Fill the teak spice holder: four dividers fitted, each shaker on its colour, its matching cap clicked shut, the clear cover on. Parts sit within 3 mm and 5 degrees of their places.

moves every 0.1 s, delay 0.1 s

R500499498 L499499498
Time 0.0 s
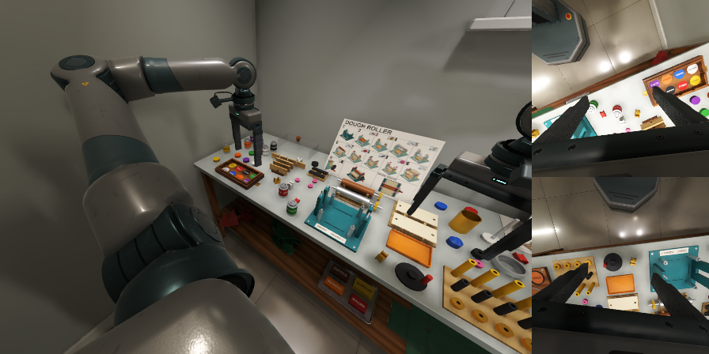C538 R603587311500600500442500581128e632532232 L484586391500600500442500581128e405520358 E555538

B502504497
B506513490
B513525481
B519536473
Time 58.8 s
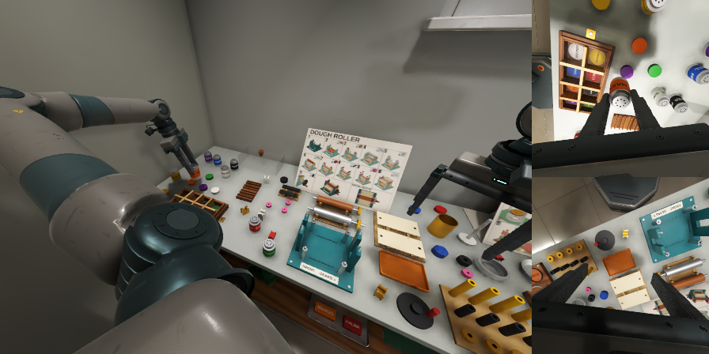C538 R603587311500600500442500581128e633532232 L421616409526597500502499600042e379529331 E555538

L513500428499522500500
L513502430499522500500
L512506436499520500500
L510513446498518499500
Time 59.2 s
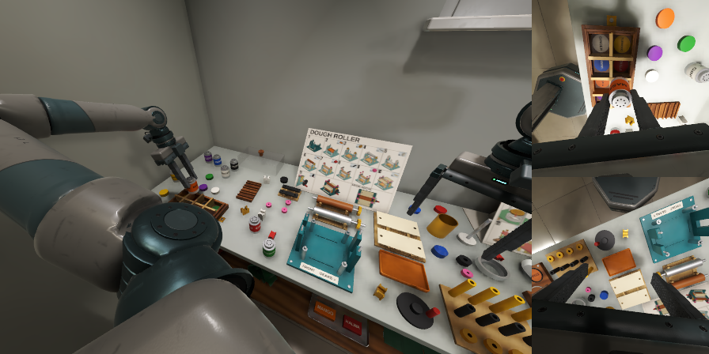C538 R603587312500600500442500581128e633532233 L425616386524597494527499596042e374525318 E555538

L507518461498514499500
L504522477
L502519489
L501512495500502500500
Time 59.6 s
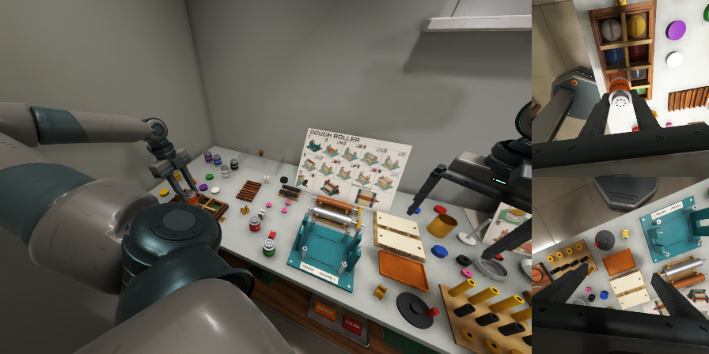C538 R603587312500600500442500581128e633532233 L427622375524596489540500591042e372525313 E555538

hold
hold
hold
hold
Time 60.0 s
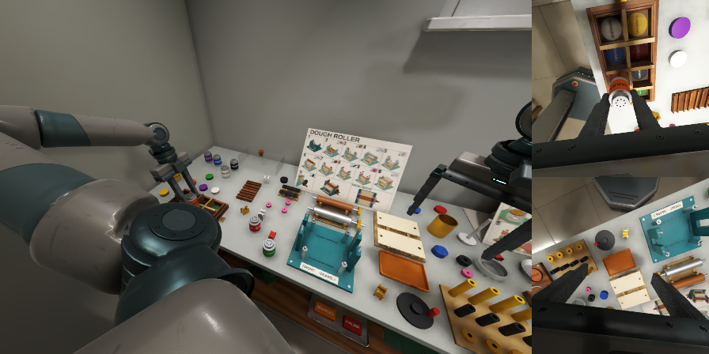C538 R603587312500600500442500581128e633532233 L428625374524597489542500591042e372526313 E555538

L499501499
L499503500
L499506499501499500500
L499510499
L499515498
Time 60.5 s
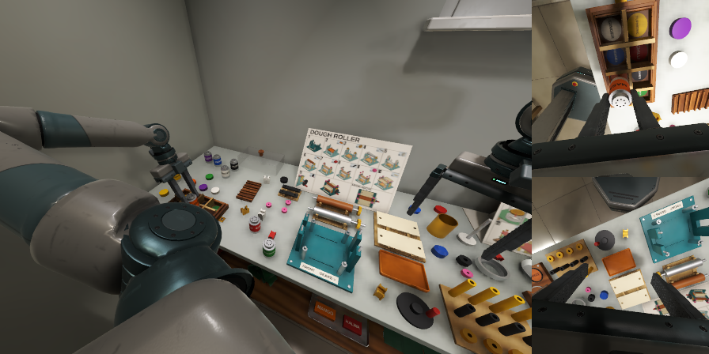C538 R603587312500600500442500581128e633532233 L427626374524597489541500591042e372527314 E555538

L500519499
L500521499
L500521500
L500517499
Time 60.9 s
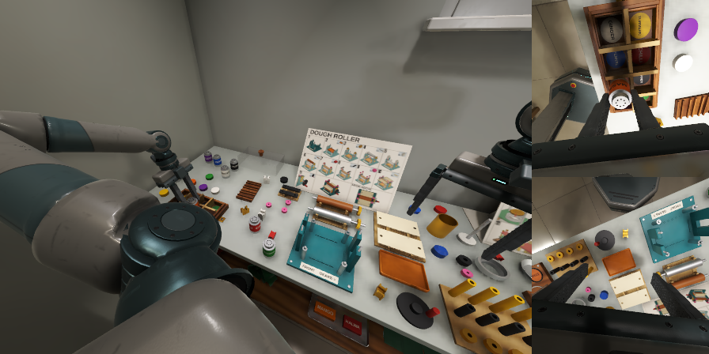C538 R603587312500600500442500581128e633532233 L427632374524597490541500591042e372529315 E555538

L499512499
L499506498
hold
L500500498
